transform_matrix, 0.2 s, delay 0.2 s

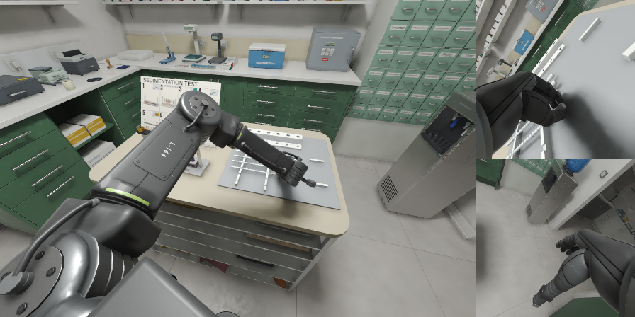R 415 -341 1111, 0 0 -100, 88 -48 0, 81, tips 13 -10 103, 18 89 104, 3 90 105, -11 90 102, -24 88 86. L 612 142 889, 15 19 -97, -94 -29 -20, 8, tips 13 -29 104, 20 -49 105, 5 -49 105, -8 -34 49, -18 -33 44. Base. Head 31 42. Camera 125 43 1394, 63 39 -67, 52 -85 0
right matrix: 0.481 0.877 0.003 0.415 0.877 -0.481 -0.001 -0.341 0.001 0.004 -1.000 1.111; gripper: 0.081; thumb: 0.013 -0.010 0.103; index: 0.018 0.089 0.104; middle: 0.003 0.090 0.105; ring: -0.011 0.090 0.102; little: -0.024 0.088 0.086
left matrix: 0.320 -0.936 0.147 0.612 -0.937 -0.290 0.194 0.142 -0.139 -0.199 -0.970 0.889; gripper: 0.008; thumb: 0.013 -0.029 0.104; index: 0.020 -0.049 0.105; middle: 0.005 -0.049 0.105; ring: -0.008 -0.034 0.049; little: -0.018 -0.033 0.044
base: 0.000 0.000 0.000
head: 0.550 0.730

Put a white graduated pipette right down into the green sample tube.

right matrix: 0.481 0.877 0.003 0.415 0.877 -0.481 -0.002 -0.341 0.000 0.004 -1.000 1.111
left matrix: 0.320 -0.936 0.148 0.612 -0.938 -0.290 0.190 0.143 -0.135 -0.200 -0.970 0.912; gripper: 0.000; thumb: 0.014 -0.037 0.101; index: 0.019 -0.044 0.104; middle: 0.005 -0.045 0.104; ring: -0.008 -0.034 0.048; little: -0.018 -0.033 0.046
head: 0.551 0.730
